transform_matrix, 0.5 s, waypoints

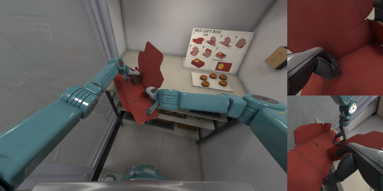R 502 -42 854, 19 -1 -98, 90 40 17, 82, tips 15 -2 124, 22 95 125, 4 94 125. L 687 59 817, 1 -1 -100, -66 75 -1, 9, tips 16 -38 123, 21 -60 125, 5 -62 125. Base. Head 0 50. Camera 164 0 1304, 64 0 -77, 0 -100 0
right matrix: -0.388 0.902 0.191 0.502 0.918 0.397 -0.011 -0.042 -0.086 0.171 -0.982 0.854; gripper: 0.082; thumb: 0.015 -0.002 0.124; index: 0.022 0.095 0.125; middle: 0.004 0.094 0.125
left matrix: -0.754 -0.656 0.011 0.687 -0.656 0.754 -0.007 0.059 -0.003 -0.012 -1.000 0.817; gripper: 0.009; thumb: 0.016 -0.038 0.123; index: 0.021 -0.060 0.125; middle: 0.005 -0.062 0.125
base: 0.000 0.000 0.000
head: -0.001 0.881

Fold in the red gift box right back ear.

right matrix: -0.393 0.907 0.152 0.558 0.915 0.402 -0.032 -0.024 -0.091 0.126 -0.988 0.836; gripper: 0.083; thumb: 0.015 -0.002 0.125; index: 0.021 0.096 0.125; middle: 0.004 0.096 0.125
left matrix: -0.754 -0.657 0.001 0.685 -0.657 0.754 -0.003 0.061 0.001 -0.003 -1.000 0.805; gripper: 0.026; thumb: 0.014 -0.025 0.125; index: 0.021 -0.068 0.127; middle: 0.004 -0.064 0.126
